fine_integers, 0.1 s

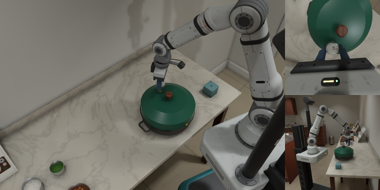R 440 258 190, 0 1 -100, -77 64 0, 42. Base. Camera -339 706 1128, 60 -27 -75, -42 -91 0
44040,25833,18969,-13403,28390,94,4183,0,0,0

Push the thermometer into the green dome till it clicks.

44046,25837,18051,-13404,28389,94,3204,12,0,0
